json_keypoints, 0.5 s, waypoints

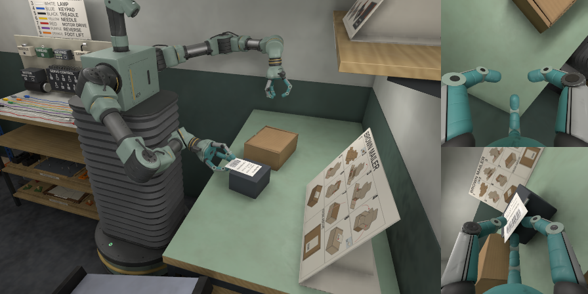R 552 -147 73, 96 -24 -13, -13 3 -99, 30, tips 0 -24 146, 20 11 146, -20 11 146. L 631 328 179, 16 -13 -98, -51 -86 4, 49, tips 0 33 133, 28 -16 133, -28 -16 133. Base. Camera 803 -1009 645, -28 82 -49, 94 33 1
{"right": {"points": [436.0, -119.0, 89.1, 554.7, -148.0, 98.0, 548.3, -146.4, 48.4], "thumb": [0.0, -23.7, 146.3], "index": [19.6, 11.3, 146.0], "middle": [-19.6, 11.4, 146.2]}, "left": {"points": [612.2, 344.4, 296.1, 613.5, 298.6, 179.9, 648.8, 358.0, 177.4], "thumb": [0.0, 32.6, 133.4], "index": [28.2, -16.4, 133.1], "middle": [-28.3, -16.2, 132.7]}, "base": [0.0, 0.0, 0.000]}

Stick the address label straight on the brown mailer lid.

{"right": {"points": [438.0, -118.7, 92.5, 556.3, -147.3, 95.2, 550.6, -145.9, 55.1], "thumb": [0.0, -17.1, 146.6], "index": [15.4, 9.2, 146.3], "middle": [-15.4, 9.2, 146.5]}, "left": {"points": [612.3, 344.7, 295.8, 613.6, 298.8, 179.7, 648.8, 358.3, 177.2], "thumb": [0.0, 32.8, 133.9], "index": [27.7, -16.5, 133.3], "middle": [-28.6, -16.3, 132.8]}, "base": [-0.3, 0.0, 0.000]}
